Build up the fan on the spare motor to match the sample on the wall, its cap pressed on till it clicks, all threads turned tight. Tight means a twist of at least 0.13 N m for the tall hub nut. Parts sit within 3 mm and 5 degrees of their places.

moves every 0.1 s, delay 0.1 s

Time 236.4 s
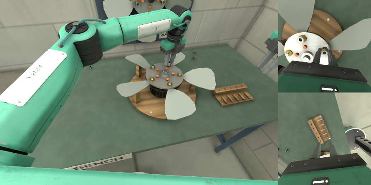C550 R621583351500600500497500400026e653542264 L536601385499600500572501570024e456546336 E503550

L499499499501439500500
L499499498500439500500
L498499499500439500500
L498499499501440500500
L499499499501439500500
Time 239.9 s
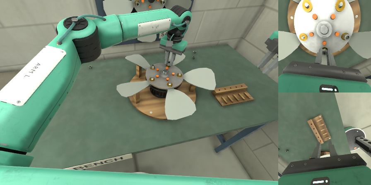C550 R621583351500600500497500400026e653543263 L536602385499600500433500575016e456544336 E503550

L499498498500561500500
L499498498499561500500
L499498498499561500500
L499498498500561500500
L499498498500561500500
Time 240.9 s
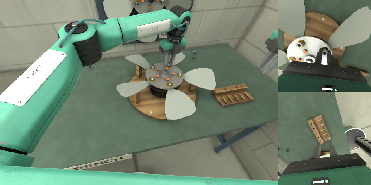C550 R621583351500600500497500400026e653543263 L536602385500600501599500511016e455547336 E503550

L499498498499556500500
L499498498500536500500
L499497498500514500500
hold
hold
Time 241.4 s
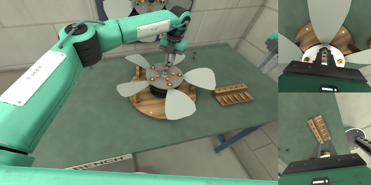C550 R621583351500600500497500400026e653543263 L536602384500600500586500449016e455548336 E503550

L499497498500500500510
L499497498500500500508
hold
R499499499 L498500500
L498500500500495500500
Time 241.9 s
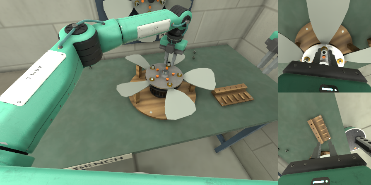C550 R621583351500600500497500400026e653543264 L536601385500600500586500448024e455548337 E503550

L498500499500475500500
L499499499500454500500
L499499499500442500500
L499498498500440500500
L499498498500440500500
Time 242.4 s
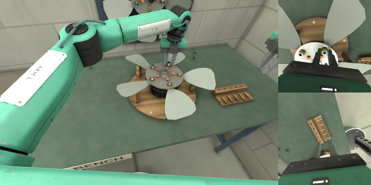C550 R621583351500600500497500400026e653543263 L536602385499600500599501512024e456547337 E503550

L499499499501439500500
L499499499501439500500e505497499
L498499499500440500500
L498499499500440500500
L499499498500440500500
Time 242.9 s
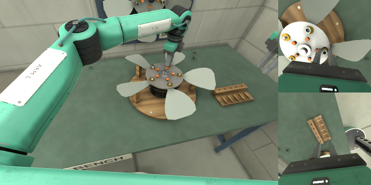C550 R621583351500600500497500400026e653543263 L536602385499600500536501593024e456545336 E503550

L499499498501439500500
L499499499501439500500
L499499499501439500500
L499498499500439500500
L499498498500439500500
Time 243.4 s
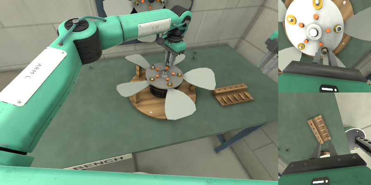C550 R621583351500600500497500400026e653543263 L536602385499600500433500574024e456544336 E503550

L498498499501440500500
L498499499501440500500e504495499
L499499499500440500500
L500499498500440500500
L499499498500439500500
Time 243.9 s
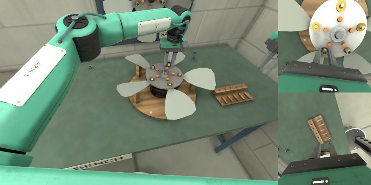C550 R621583351500600500497500400026e653543263 L536602385499600499403499476024e457542336 E503550

L498499499501439500500
L498499499501439500500
L499499499500440500500
L499498499500444500476
L499499499500463500500
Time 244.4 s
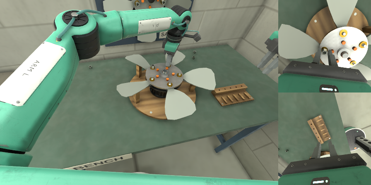C550 R621583351500600500497500400026e653543263 L536602385500600500476500403024e457539335 E503550

L499499498500485500500
hold
L499499498500504500500
L499499498500525500500
L499499498500547500500
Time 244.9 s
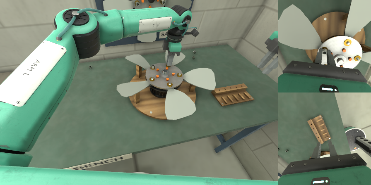C550 R621583351500600500497500400026e653543263 L536602385499600500494500400016e457539335 E503550

L499499498500559500500
L499499499500560500500
L499499499499560500500
L499499499499561500500
L499499499499560500500
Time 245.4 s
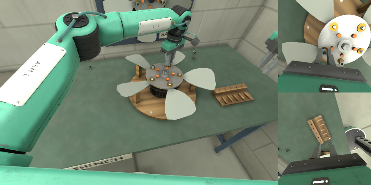C550 R621583351500600500497500400026e653543263 L536602385499600500410499456016e457542336 E503550

L499499499500560499500
L499499499500561499500
L499499499500560500500
L499499499500560500500
L499499499499561500500
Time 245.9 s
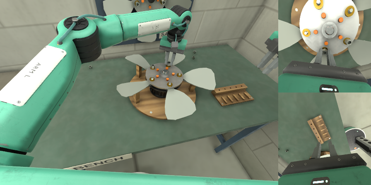C550 R621583351500600500497500400026e653543263 L536602385499600500419499559016e456544336 E503550

L499499499499561500500
L499499499500561500500
L499499499500561499500
L499499498499561500500
L499498498499561500500
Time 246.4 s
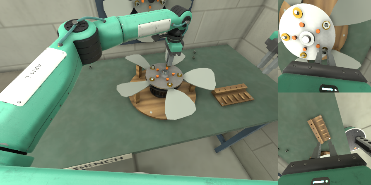C550 R621583351500600500497500400026e653543263 L536602385499600500515500599016e456546336 E503550

L499498498499560500500
L499498498499561500500
L499498498499561500500
L499498498499560500500
L499498498499560500500
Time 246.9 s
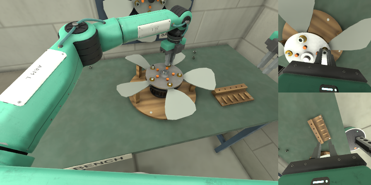C550 R621583351500600500497500400026e653543263 L536602385499600501594501533016e456547336 E503550

L499498498499561500500
L499498498499557500500
L499498498500536500500
L499498498500514500500
hold
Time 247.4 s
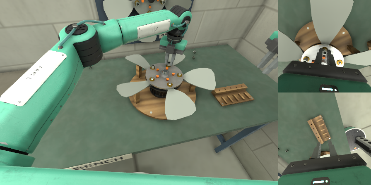C550 R621583351500600500497500400026e653543263 L536602385500600501586501449016e455548336 E503550

hold
L499498498500499500510
L499498498500499500508
hold
hold
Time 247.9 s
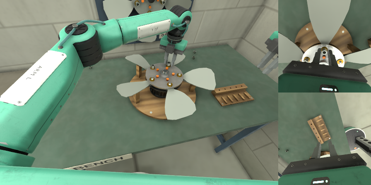C550 R621583351500600500497500400026e653543263 L536601384500600500586501449024e455548337 E503550

L498500500500496500500
L498499499500476500500
L499499499500454500500
L499499499500442500500
L499499499500440500500
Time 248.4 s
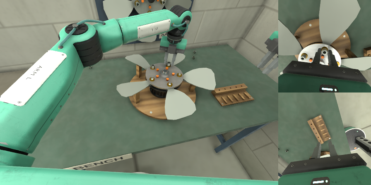C550 R621583351500600500497500400026e653543263 L536602385499600500599501490024e456547337 E503550

L499498498501439500500
L499498498501439500500
L498499499501439500500e504497499
L498499499500439499500
L499499499500439499500
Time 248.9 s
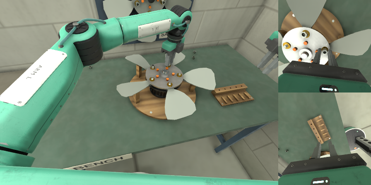C550 R621583351500600500497500400026e653543263 L536602385499600500555500584024e456546336 E503550

L499499498500439500500
L499499498501440500500
L499499499501439500500
L498499499500439500500
L499499499500440500500
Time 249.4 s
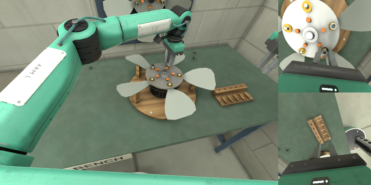C550 R621583351500600500497500400026e653543263 L536602385499600500451500587024e456545336 E503550

L499499499500440500500
L499498499501439500500e504494498
L498498499501439500500
L499498498500439500500
L499499498500440500500
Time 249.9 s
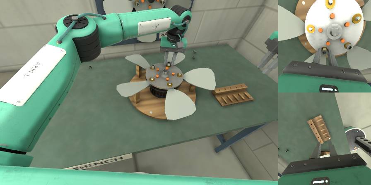C550 R621583351500600500497500400026e653543263 L536601385500600500400500496024e456542336 E503550

L499499499500440500500
L499499499500440500500
L499499499500439500500
L499499498500439500500
L498499499501443500476
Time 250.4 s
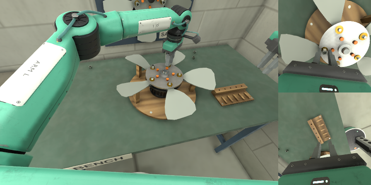C550 R621583351500600500497500400026e653543263 L536602385500600500456500410024e457540335 E503550

L498499499500463500500
L498499498500486500500
hold
L499499498500504500500
L499499498500524500500
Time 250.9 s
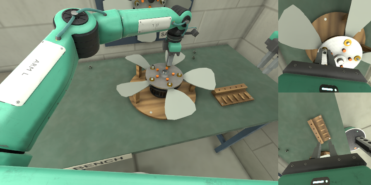C550 R621583351500600500497500400026e653543263 L536602385500600500498500400016e456539335 E503550

L499499498500547500500
L499499499500558500500
L499499499500560500500
L499499499500560500500
L499499499500561500500
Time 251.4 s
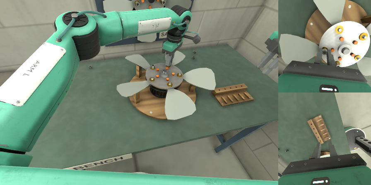C550 R621583351500600500497500400026e653543263 L536602385500600500422500437016e456541336 E503550

L499499499500561500500
L499499499500561500500
L499498499500560500500
L499498499500561500500
L499498499500561500500
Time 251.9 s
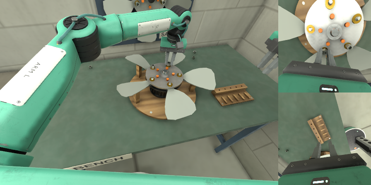C550 R621583351500600500497500400026e653543263 L536602385500600500408500540016e456544336 E503550

L499498499500560500500
L499498499500561500500
L499498499500561500500
L499498499500561500500
L499498499500560500500
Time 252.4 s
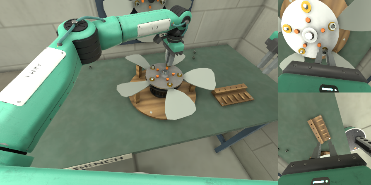C550 R621583351500600500497500400026e653543263 L536602385500600500493500600016e456545336 E503550

L499498498500560500500
L499498498500561500500
L499498498500561500500
L499498498500561500500
L499498498500561501500
